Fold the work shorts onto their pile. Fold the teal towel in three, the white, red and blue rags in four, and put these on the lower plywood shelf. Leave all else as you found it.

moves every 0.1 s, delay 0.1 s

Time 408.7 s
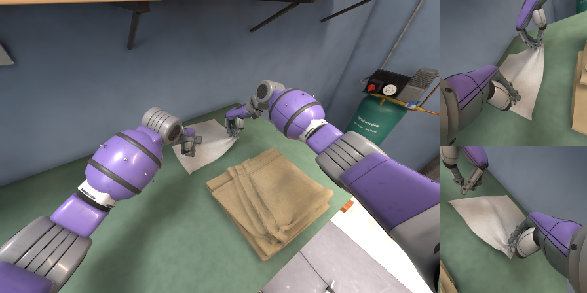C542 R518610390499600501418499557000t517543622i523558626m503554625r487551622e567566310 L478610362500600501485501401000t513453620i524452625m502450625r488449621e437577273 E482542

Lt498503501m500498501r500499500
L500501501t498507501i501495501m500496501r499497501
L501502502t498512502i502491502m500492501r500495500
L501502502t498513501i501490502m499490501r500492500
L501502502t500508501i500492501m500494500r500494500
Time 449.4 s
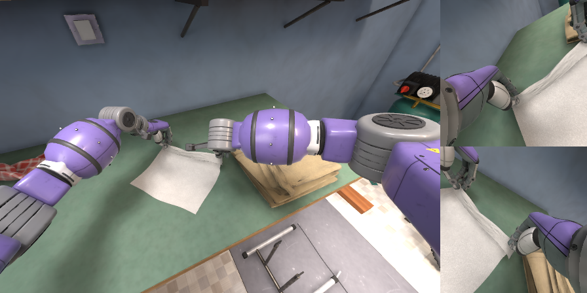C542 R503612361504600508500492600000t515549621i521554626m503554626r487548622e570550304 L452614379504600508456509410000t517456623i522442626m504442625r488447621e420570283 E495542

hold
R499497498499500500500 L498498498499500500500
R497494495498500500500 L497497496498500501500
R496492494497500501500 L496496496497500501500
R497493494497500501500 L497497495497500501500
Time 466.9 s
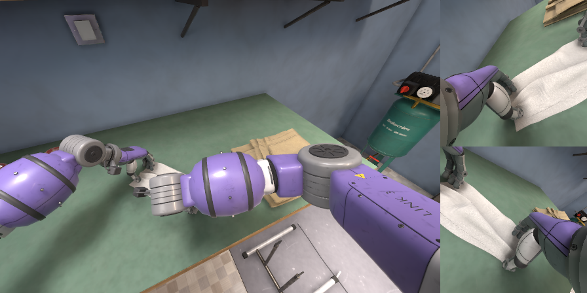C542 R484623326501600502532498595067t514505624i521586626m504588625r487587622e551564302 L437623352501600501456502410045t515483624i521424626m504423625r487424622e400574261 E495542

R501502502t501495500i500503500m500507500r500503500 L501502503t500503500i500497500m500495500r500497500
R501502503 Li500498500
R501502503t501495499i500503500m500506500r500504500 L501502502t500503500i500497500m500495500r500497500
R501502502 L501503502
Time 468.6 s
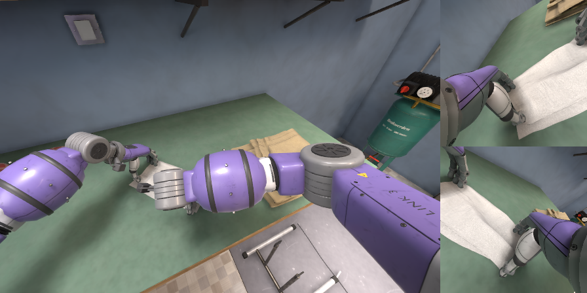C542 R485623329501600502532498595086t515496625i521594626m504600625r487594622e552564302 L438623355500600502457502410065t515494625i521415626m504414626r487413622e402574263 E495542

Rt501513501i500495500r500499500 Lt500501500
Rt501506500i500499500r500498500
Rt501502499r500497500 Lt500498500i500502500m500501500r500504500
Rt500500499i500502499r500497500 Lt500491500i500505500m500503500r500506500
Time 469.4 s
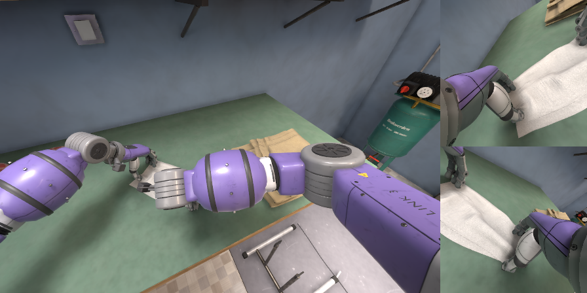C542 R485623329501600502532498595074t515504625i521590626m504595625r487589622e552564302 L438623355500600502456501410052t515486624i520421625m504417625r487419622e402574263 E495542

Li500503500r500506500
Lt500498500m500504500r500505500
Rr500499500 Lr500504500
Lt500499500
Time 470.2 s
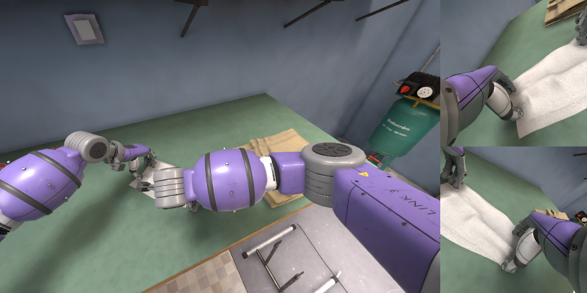C542 R485620329501600502532498595073t515503624i521590626m504592625r487587622e552562302 L438620354500600501457501410044t515483624i520424625m504424625r487429622e401572263 E495542

R504479500500492501500t500498500i500502500r500505500 L503479500500494499500
R508482502500489501500e520484504 L508482500500492498500t500509500i500490500m500491500r500487500
R512483503500488501500i500501500r500499500 L513483499500491498500r500492500
R517483504500487501500t500508500i500497500m500498499 L518483498499490498500
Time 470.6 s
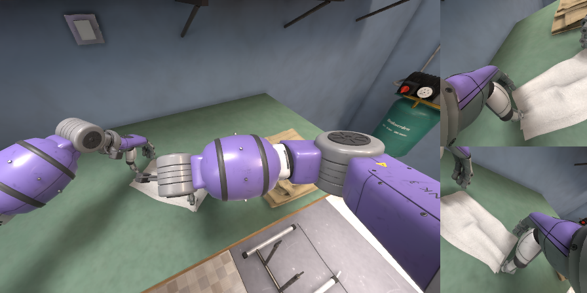C542 R487612329499600502522498598078t515500624i521593626m504594626r487594622e558557304 L440612354502600502463502407054t515488624i521419625m504419625r487418622e400571264 E495542

R521485505500486502500t500503500i500498500r500497500 L522485498499490498500t500501500i500499500r500499500
R525486507500485502500t500505500i500497500r500498500 L526487497499490499500
R527488508500483502500t500499500i500501500r500499500 L530488496500489499500
R527490509499483502500t500502500i500500499m500499500r500498500 L531490495500488498500
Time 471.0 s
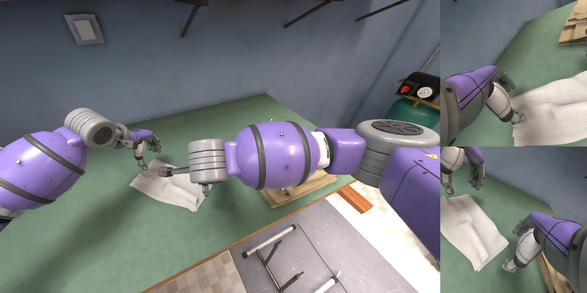C542 R497604332496600502498498600071t515505625i521591626m504592625r487591622e578550301 L451604353504600501480502402063t515492624i521414625m504414625r487414622e404572268 E495542

R526492510499483502500t500509500i500496500m500497500e540486485 L531492494499487498500
R523493512499483501500t500501500i500498500r500498500e535486485 L532493493500487498500
R522495514499483501500t500503500i500497500r500498500e530488485 L533494491500487499500
R521496515499483501500t500496500m500498501 L534496489500488499500
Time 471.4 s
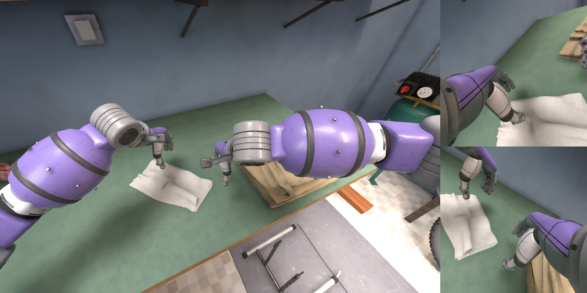C542 R507601336494600500476499597064t515510625i521589625m504589625r487590622e590546296 L462601351507600502496502400063t515492624i521414625m504414625r487414622e410575271 E495542

R521496516500484502500 L534496489500488499500
R519496516500485502500t500498500i500499500r500499500 L533497489500489499500
R518497517500486501500i500499500r500499500 L534497488500489499500e526505513
R516498517499487501500t500505500i500496500m500499499r500499500 L532498488500490499500
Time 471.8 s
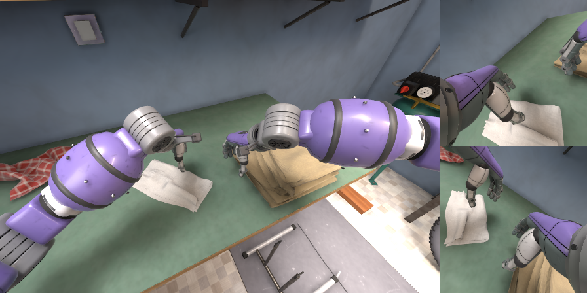C542 R515599342492600498453498588066t515507625i521587625m504588626r487588622e599543290 L477599346508600504515502401063t515492624i521414625m504414625r487414622e420579276 E495542

R515498517499487501500t500499500i500499500m500500499r500499500 L531498487500491499500
R515498517500488501500t500506500i500496500m500497499r500499500 L530499488500491499500
R514499517500489501500t500499500i500501500m500499500r500499500 L529499488500492499500
R513499516500489501500r500499500 L528500488500492499500
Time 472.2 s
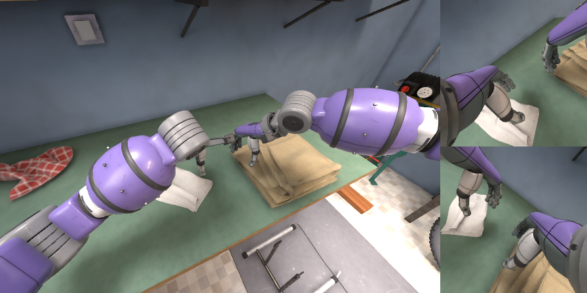C542 R523598350491600495436498577060t515510625i521584625m505586625r487587622e601541289 L492598340509599505530502405063t515492624i521414625m504414625r487414622e435582281 E495542

R510499514500490501500 L524500490500493499500e521498508
R505500507 L513500495e509495507
hold
L500500499
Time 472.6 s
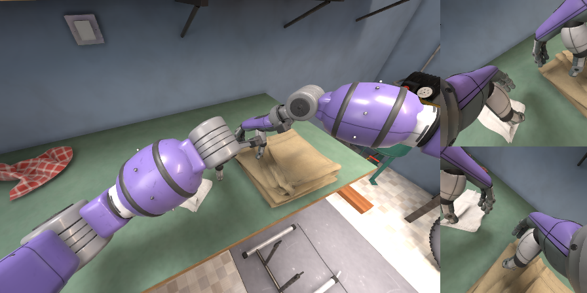C542 R526598354491599494428497570062t515508625i521585625m505586625r487586622e601542289 L500598336509599506538502407063t515492624i521414625m504414625r487414622e440581283 E495542

hold
B501499502
B501497510
B501493523
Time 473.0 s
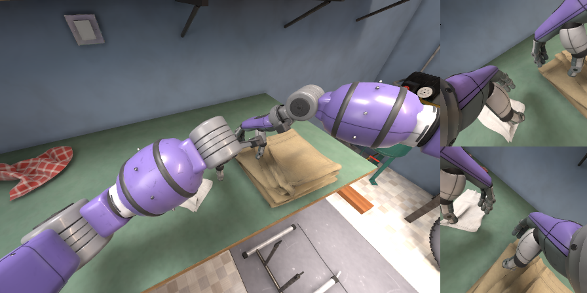C542 R526598355491599494428497570062t515508625i521585625m505586625r487586622e601542290 L500598336510599506537502407063t515492624i521414625m504414625r487414622e440581283 E495542

B502489538
R501500500 B504485551
B505482562
B505480570
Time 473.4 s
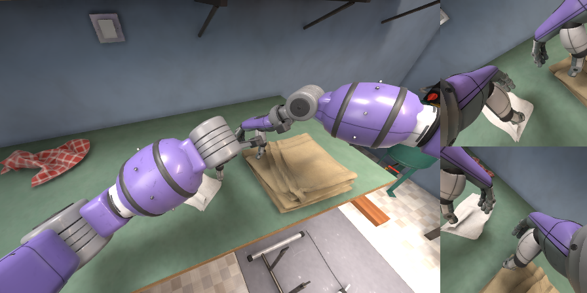C542 R526598355491599494428497570062t515508625i521585625m505586625r487586622e601542290 L500598336510599506537502407063t515492624i521414625m504414625r487414622e440581283 E495542

B505479574
L500500500 B505479574
B505480571
B505481566
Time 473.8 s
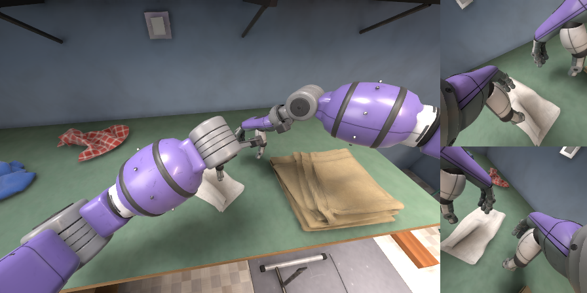C542 R526598355491599494428498570062t515508625i521585625m505586625r487586622e601542289 L500598336510599506537502407063t515492624i521414625m504414625r487414622e440581283 E495542

B505483558
B504487545
B502491532
B501495518
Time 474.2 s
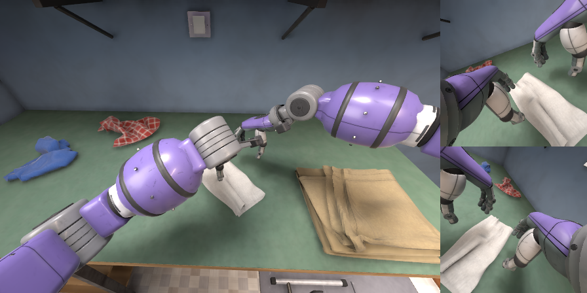C542 R526598354491599494428498570062t515508625i521585625m505586625r487586622e600542290 L500598336510599506537502407063t515492624i521414625m504414625r487414622e440581282 E495542

hold
hold
hold
hold
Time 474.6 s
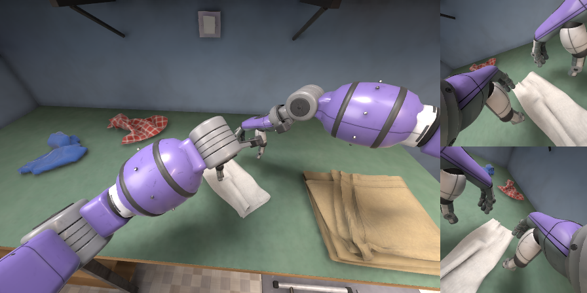C542 R526598354491599494428498570062t515508625i521585625m505586625r487586622e601542289 L500598336510599506537502407063t515492624i521414625m504414625r487414622e440581283 E495542

R499506500 L501506500
R499512499 L501512501500499500500e497499500
R498516499 L501516501500498500500e494497501
R498517499500499500500 L501517502500498500500e496500499
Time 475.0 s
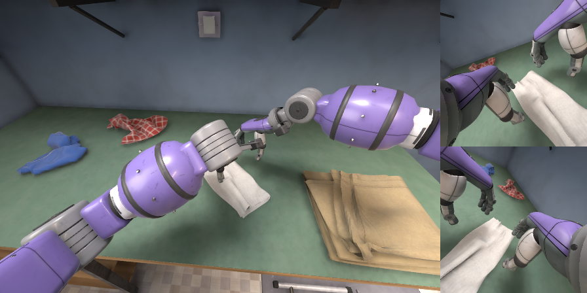C542 R526600354491599494428498570062t515508625i521585625m505586625r487586622e600543289 L500601336509599506538502407063t515492624i521414625m504414625r487414622e440581283 E495542

R497520498 L501520501500498500500e500505496
R497522498 L501522501500498500500
R497522498500499500500 L501522501500498500500
R498522498 L502522502500498500500
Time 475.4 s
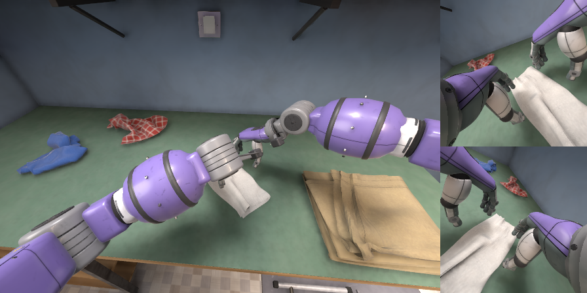C542 R525610354491599494428498569062t515508625i521585625m505586625r487586622e599548290 L500610337509599506541502409063t515492624i521414625m504414625r487414622e440583281 E495542

R498521499 L502521502500498500500
R498519499 L502519501
R498516499 L501516501500499500500
R498514499500499499500 L501514500500498500500
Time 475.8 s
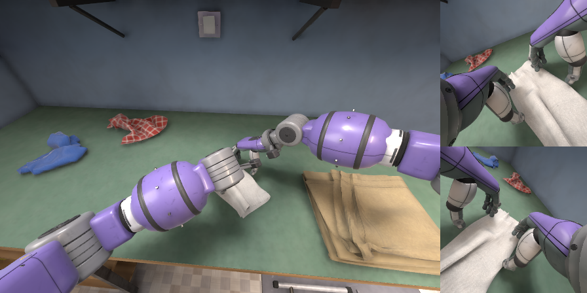C542 R524617353491599494427498568062t515508625i521585625m505586625r487586622e597551290 L501618338509599506543502410063t515492624i521414625m504414625r487414622e441586279 E495542

R499508499 L500508500
hold
hold
L500500500
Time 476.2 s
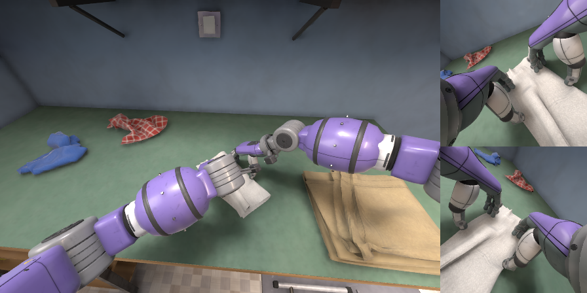C542 R524621353492599493426499568062t515508625i521585625m505586625r487586622e596553290 L501622338509599507544502410063t515492624i521414625m504414625r487414622e441587278 E495542

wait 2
R499501500 L500501500
R498502500500500501500 L500502501
R498503499t501500499 L500503501500501501500
R499504499
R499502499 L500501500
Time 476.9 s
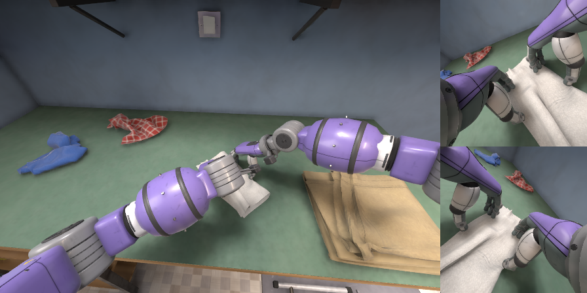C542 R523622353491599493426498568062t514508624i521585625m505586625r487586622e596553290 L501622338508599506544502410063t515492624i521414625m504414625r487414622e442587278 E495542

R499500500501501500500
R500500500
R501500500500500500500
Rt500500501
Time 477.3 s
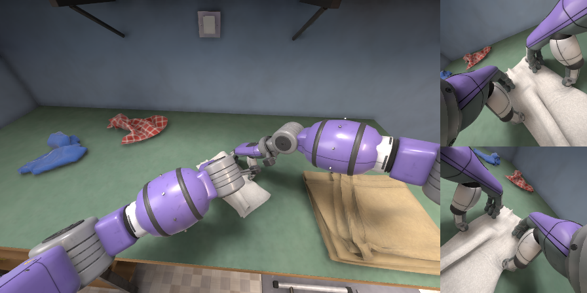C542 R523622353491599494427497568062t515508624i521585625m505586625r487586622e596553290 L501623338508599507544502410063t515492624i521414625m504414625r487414622e442587278 E495542

R500500500
hold
hold
R500501500
R500502500 L500502500
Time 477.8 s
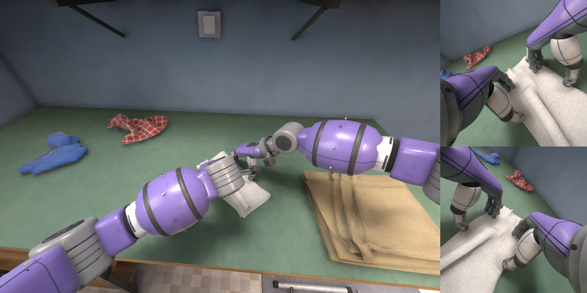C542 R523622352491599494427498568062t515508625i521585625m505586625r487586622e596553290 L501623338508599507544502410063t515492624i521414625m504414625r487414622e442587278 E495542

R499504500 L501503500
R499504500 L501504500
R500505499 L501504500
R500505499m499500500 L500504500m500500501
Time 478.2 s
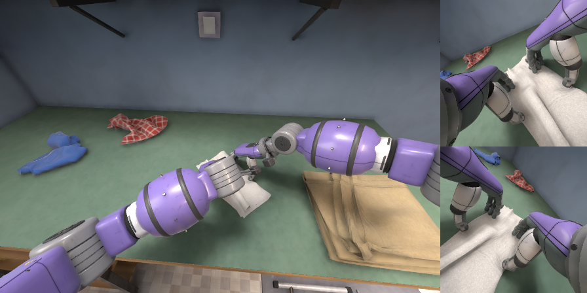C542 R523623353491599494427498568063t515507625i521585625m504585625r487586622e596554291 L501623338508599507544503410063t514492624i521414625m504414625r487414622e442587278 E495542

Rm499500501
Rt500502500
Lt501500501
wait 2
Rt501503499
hold
Rt501503500
R501504500
Rt501502501m500501501 Lt502501499
Rt501505500i500498500m500499500r500494500 Lt501502499i500502500r500503500
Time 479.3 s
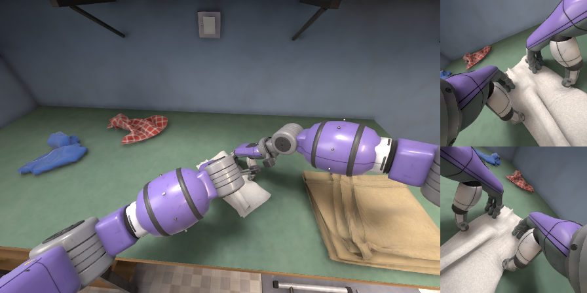C542 R522623353491599494427497568062t515508624i521585625m504585625r487586622e596554291 L501623339508599507544502410062t515492625i521414625m504415625r487414622e442587278 E495542

Rt500510500i500495500m500497500r500493500 Lt501495500i500506501m500502500r500507500
Rt501516499i500492500m500496499 Lt501487499i500510500m500505499r500507500
Rt501516499i500492500m500495500r500497500 Lt501482499i500511499m500507499r500505500
Rt501516498i500492499m500493499r500497500 Lt501481498i500509499m500508499r500504500
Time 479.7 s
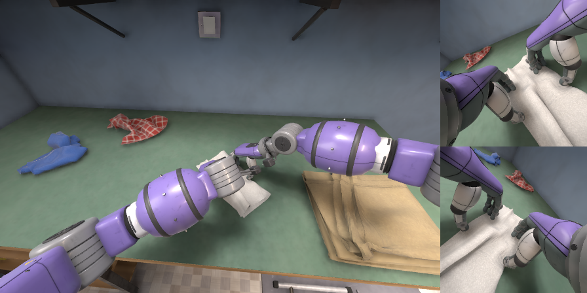C542 R523623353491599494427497568051t516515624i521579625m504583625r488580622e596554291 L501623338508599507544502410055t515489624i521422625m504417625r487421622e442587278 E495542

Rt500509499m500493500r500495500 Li500506500m500507500r500505500
R500505499t500503500i500498500m500494500r500496500 Lt500492499i500503500m500504500
Rt499495501i500502501m500497501r500500499 Lt500502501i500498501m500501501r500500499
Rt499490501i500505501m500499501r500504500 Lt499510502i500493501m500498501r500496500
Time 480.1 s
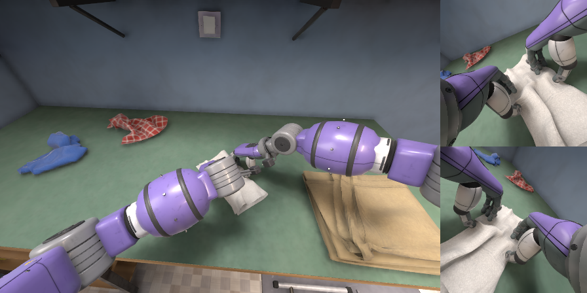C542 R522623353491599495427497568036t516526623i521574625m504580625r488575622e596554290 L501623338508599507544503410033t516474623i521429625m504423624r487426622e442587278 E495542

Rt499488501i500505500r500505500 Lt499511502i500492501m500497501r500495500
Rt499489501i500504500 Lt499512501i500493500r500496500
R502505498499500500500t499490501 Lt499513501i500495500m500497501
Rt499491500 Lt499513501
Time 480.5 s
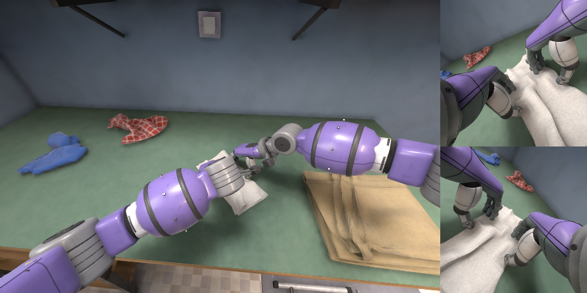C542 R522623353491599495427497568046t515518624i521579625m504580625r488580621e596554291 L501623339508599507544503410043t515479624i521421626m504422625r487420622e442587278 E495542

Rt499491500 Lt500513501i501500500m500497501
Rt499491500 Li500501500m500497500
Lt500511500
Rt500502500i500498500r500495500 Lt500501500m500501500r500504500
Rt501510500i500495500m500497500r500494500 Lt500492499i500504500m500504500r500506500
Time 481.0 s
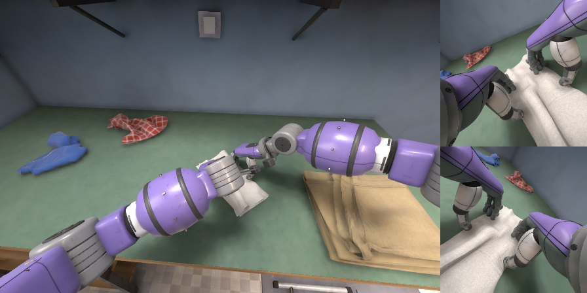C542 R522623353490599495427496568052t515513624i521579625m504580625r488580621e596554290 L501623339508599507544502410052t515486625i521420626m504419625r487420621e442587278 E495542

Rt501517498i500491499m500495499 Lt501485498i500507499m500505499
R501505499t501519498i500491499m500494499 Lt501481497i500509499m500506499
Rt501516497i500492499m500492499r500497500 Lt501483497i500508499m500507499r500503500
Rt500507499m500492500r500495500 L500504500i500506499m500506499r500504500
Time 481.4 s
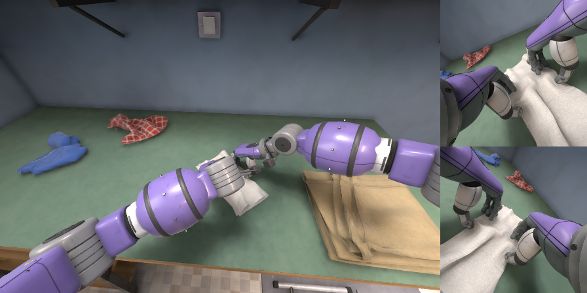C542 R522623353490599495427496568030t516529623i521570624m504578624r488574622e596554290 L501623338508599507544502410032t516472623i521428625m504424624r487426621e442587278 E495542

Rt500502500m500493500r500494500 L501504499m500507500r500505500
Rt499498501m500494500r500495500 Lt499501501i500502500r500505500
R502505498t499497501i500501500 L501504499t499503502
Rt499494502i500502501m500497501r500501500 Lt499504502i500500501r500503500
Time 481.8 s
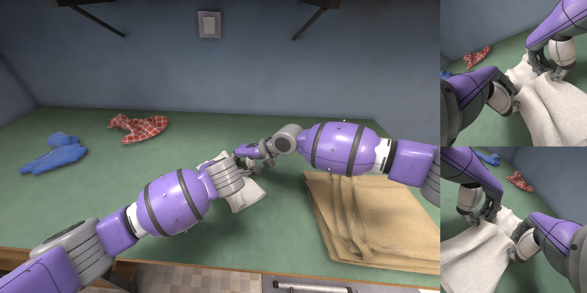C542 R522623353490599495427496568023t516532622i521567624m504574624r488568622e596554290 L501623339508599507544503410021t516466621i521432624m504427624r487431621e442587278 E495542

Rt499492502i500503501m500496501r500503500 Lt500497500i500503500m500505500r500502500
R502506498t499492502 Lt500498500m500505500r500502500
R502506498499500500500t500499500i500500501m500499500r500497500 Lt500493498i500505499m500507500r500502500
Rt500507498i500496499m500498499 Li500504499r500503500
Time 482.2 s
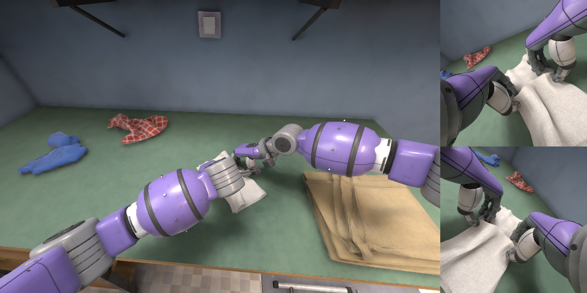C542 R522623353489599495427495568028t515528624i521570625m504572625r488569622e596554290 L501623339508599507544503410017t516465622i521435624m504431624r487435621e442587278 E495542

Rt501514497i500492498m500496499 Lt501492498i500505499m500507500
Rt501515496i500491498 L501505498t501494498i500504499m500506499r500502500
L501505498500500500500t501495498i500504499m500506499r500502500
Ri500496499m500494499r500499500 Lt500496499i500504499m500506499r500502500
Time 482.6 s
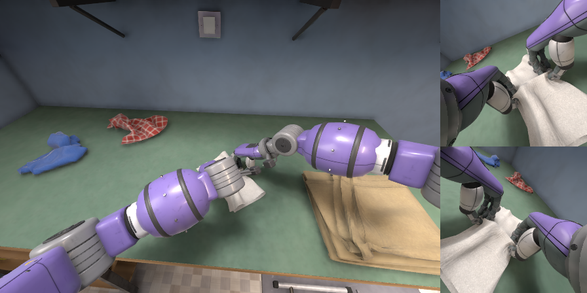C542 R522623353489599495427495568010t516541620i521561624m504572624r488566622e596555290 L501623339508599508544504410007t516458620i521439623m504434624r487437621e442587278 E495542

Rt500504499i500497499r500498500
R502505498500500500500m500494500 Lt500496499
Rm500495500r500498500 Lm500505500r500501500
Ri500498500 Lt500496499r500502500
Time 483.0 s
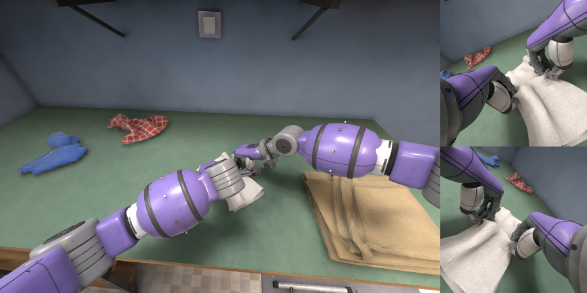C542 R522623353489599497427494568006t516543620i521559623m504570624r488564622e596555290 L501623339507599508544504410005t517458621i521440623m504436624r487439621e442588278 E495542

Rt500503499m500495499r500498500 Li500504499
Ri500497499 Lt500495499m500505499
R502506499i500497499m500494499 L501505498499500500500i499505499
R502506499499501500500 Lm500505499r500501500
Rt500504499 Lt500495498m500506499
R502505499499500500500 L501505499t500494498i500506499r500501500
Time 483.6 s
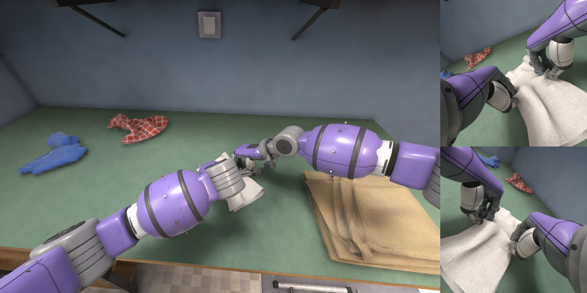C542 R522623353488599497427493568005t516543620i521559623m504568624r488562622e597555290 L501623339507599509544505410004t516457621i520440624m504437625r487441621e442588278 E495542

Rr500499500
Li500506498m500506499r500501500
R501505499t500504499i499496499m500497500 Lt500493498i500506498m500506499
Lr500501500
Rm500497500r500499500
Rt500505499m500496500r500499500 Lt500493497i500507498m500506498r500501500
Rr500499500
R501504499i500495499 L501503498r500501500
R502500499t500505498r500498500 L501499498
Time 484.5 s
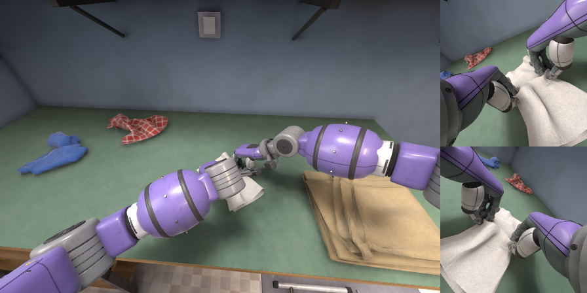C542 R522623353488599497427493568003t516544621i520559624m504566625r488561622e597555290 L501623339507599509544505410003t516457621i521441625m504438625r488443621e442588278 E495542

R502496499t500506498i500494499m501495499 L500495499500500500500
R501491499i500493498r500498500 L500490500
R500487500m500497499 L500487500t500493498m500502500
R500486500t501507497m500497499r500498500 L501486500
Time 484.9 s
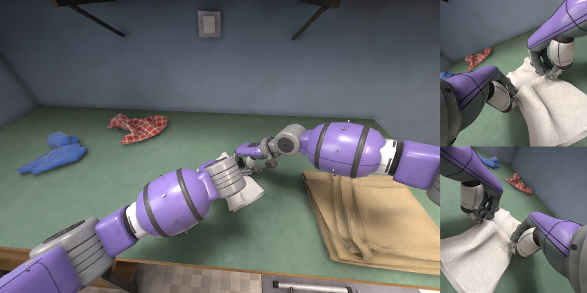C542 R523621352488599496427494568001t516544621i521559625m504562624r488559622e597554289 L501621338507599508544504410000t516457621i521441625m504442623r488444621e442587278 E495542

R500486500 L500486500i499507498m500502500r500501500
R499487500 L500486500t500492497i499508497m500503499
R499488500i500493498 L500488500r500502500
R500489500 L501490500
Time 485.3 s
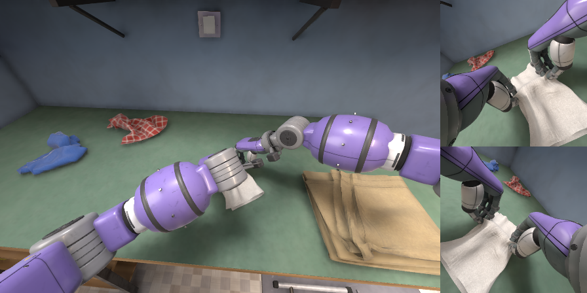C542 R522615352488599496427494568000t516544621i521558625m504561624r488557622e599552289 L501615338507599509544504410000t516457622i521441625m504443624r488444621e442586280 E495542

R500493500 L500493500
R500497500t500508497i499493497
hold
hold
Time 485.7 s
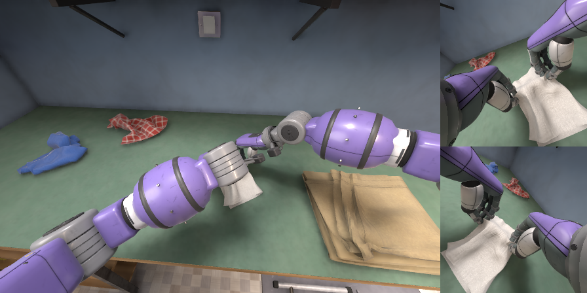C542 R522612352488599496427494568000t516544621i521558625m504561624r488557622e599550289 L501612338507599508544504410000t516457622i521441625m504443624r488446621e442585280 E495542

hold
R500500500 L500500500
R500495501501500500500e500501498 L500495501e504500496
R500487501e499502495 L500487501e510500490
R500480501e498498493 L501480501501500500500e513495486
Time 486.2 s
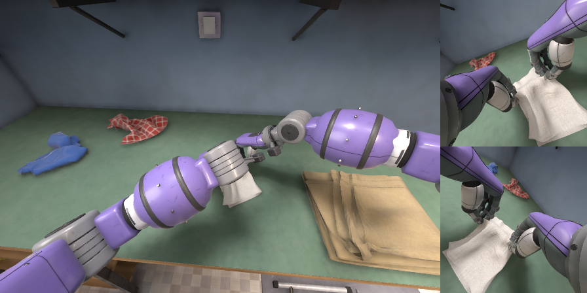C542 R522611353488599497427493568000t516544621i521559624m504561624r488557622e599553288 L501611339507599508544504410000t516457622i521441625m504443624r488446621e444587279 E495542

R500474501501500500500e496494493 L500475501e515490485
R499468501e496490492 L500469501e516486486
R500473500e495488493 L500473500e513484487
R500477500e494485494 L500477500501500500500e510481488
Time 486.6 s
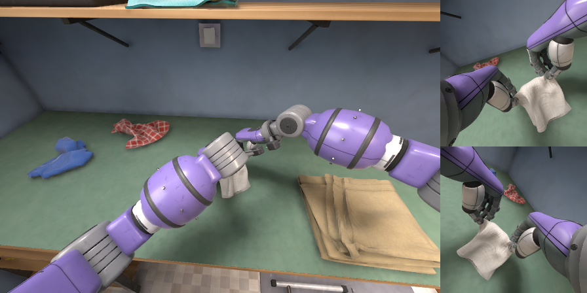C542 R522609357488599498427493568000t516544621i521559624m504561624r488557622e597559289 L501609343507599509544505410000t516457622i521441625m504443624r488446621e450591277 E495542

R500478500501500500500e494483493 L500478500e508479488
R500478500e493484493 L500478500501500501500e509479488
R500478500e492484493 L500478500e510479488
R500480500e490484492 L500480500e509478487
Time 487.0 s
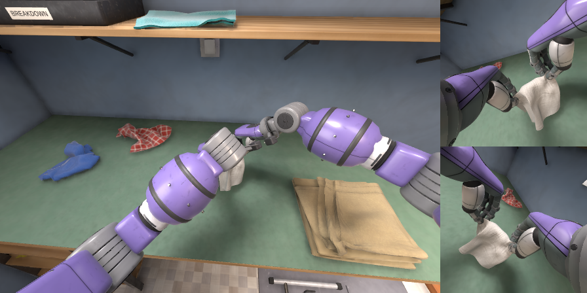C542 R522609362488599499427492568000t516544621i521559624m504561624r488557622e595563292 L501609348507599511544507410000t516457622i521441625m504443624r488446621e452594278 E495542

R500481500e489484491 L500481499e510477486
R499482499e487486490 L500482499e512478484
R500485499e485488489 L500485499e514479482
R501494498499500500500e481491488 L500493498499500500500e514480481
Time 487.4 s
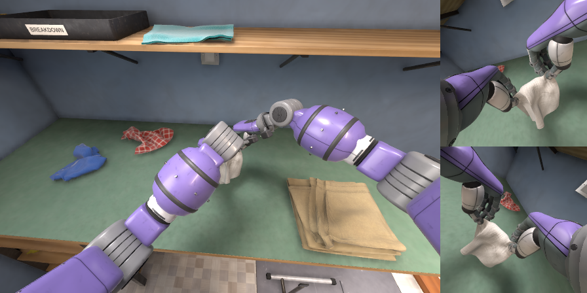C542 R521611370488599499427492568000t516544621i521559624m504561624r488557622e589566296 L500611356507599511544507410000t516457622i521441625m504443624r488446621e456594280 E495542

R500503498498500500500e483499491 L500502498498500500500e514490484
R500506498498500499500e490505496 L500505498498500500500e510499491
hold
R500496502 L500496501
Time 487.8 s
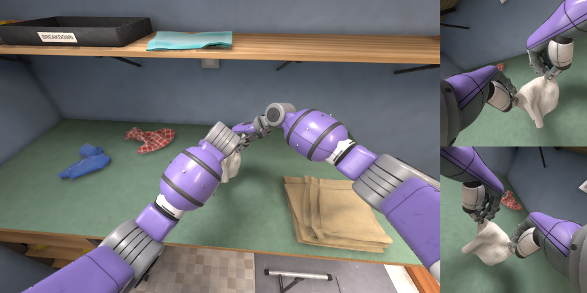C542 R521617375489599496427495568000t516544621i521559624m504561624r488557622e582570298 L500617360507599507544504410000t516457622i521441625m504443624r488446621e461594279 E495542

hold
L500499500
hold
hold
